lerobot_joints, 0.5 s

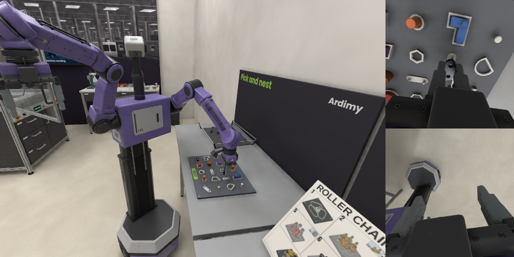R joints 157 -14 -72 77 78 -136 -11, 351 -472 1368, 0 0 -100, 0 -100 0, 94. L joints 128 -12 -3 80 28 -57 68, 580 185 935, -1 0 -100, 81 -59 -1, 18. Torso joints 777. Base. Camera 996 -501 1515, -65 65 -39, 70 71 1
{"right_j1.pos": 157.4, "right_j2.pos": -14.1, "right_j3.pos": -71.6, "right_j4.pos": 77.0, "right_j5.pos": 78.3, "right_j6.pos": -136.1, "right_j7.pos": -10.5, "right_grip.pos": 100, "left_j1.pos": 128.0, "left_j2.pos": -12.0, "left_j3.pos": -2.8, "left_j4.pos": 80.1, "left_j5.pos": 27.8, "left_j6.pos": -57.0, "left_j7.pos": 68.3, "left_grip.pos": 19, "t1.pos": 777.4, "forward.pos": 0.0, "left.pos": 0.0, "turn_left.pos": 0.0}

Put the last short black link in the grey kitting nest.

{"right_j1.pos": 157.4, "right_j2.pos": -14.1, "right_j3.pos": -71.6, "right_j4.pos": 77.1, "right_j5.pos": 78.3, "right_j6.pos": -136.1, "right_j7.pos": -10.5, "right_grip.pos": 100, "left_j1.pos": 127.4, "left_j2.pos": -11.7, "left_j3.pos": -2.4, "left_j4.pos": 79.6, "left_j5.pos": 27.3, "left_j6.pos": -56.3, "left_j7.pos": 68.5, "left_grip.pos": 0, "t1.pos": 777.5, "forward.pos": 0.1, "left.pos": -0.1, "turn_left.pos": 0.0}
